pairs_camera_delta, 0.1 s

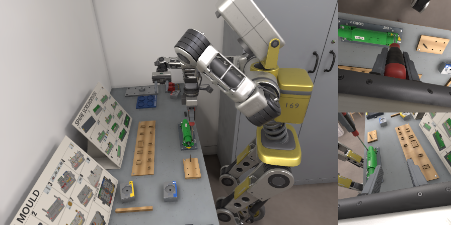R -45 -125 1291, -1 86 -50, -100 3 8, 50. L 106 22 1067, 7 85 52, -4 52 -85, 29. Base. Camera 758, -7 -85 -52

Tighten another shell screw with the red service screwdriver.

R: position x=+0 y=+0 z=+0 | L: position x=+0 y=+2 z=+1 rotation rx=+1.9 ry=+23.6 rz=+14.5 grip=-7 | base forward=+0 left=+0 turn_left=+0.0
